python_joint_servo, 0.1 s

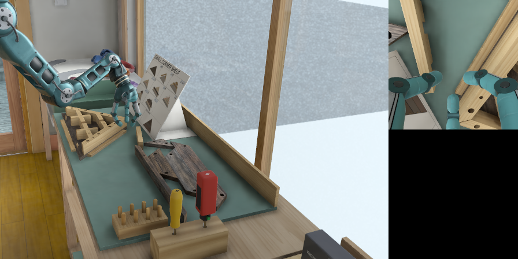R joints -32 30 80 -40 -100 -110, 514 190 86, -1 0 -100, -65 76 1, 36, tips 0 -27 153, 22 13 152, -23 13 153. Torso joints 721. Base. Camera 99 -1331 725, 39 83 -39, 91 -41 4
arm.servo_j([-0.558, 0.528, 1.399, -0.697, -1.753, -1.920])
arm.gripper.move(0.036)
arm.move_thumb(0.000, -0.027, 0.153)
arm.move_index(0.022, 0.013, 0.152)
arm.move_middle(-0.023, 0.013, 0.153)
torso.move(0.721)
base.move(0.000, 0.000, 0.000)

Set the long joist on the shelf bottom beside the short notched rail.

arm.servo_j([-0.475, 0.603, 1.242, -0.722, -1.794, -1.743])
arm.gripper.move(0.039)
arm.move_thumb(0.000, -0.028, 0.153)
arm.move_index(0.024, 0.013, 0.152)
arm.move_middle(-0.024, 0.013, 0.153)
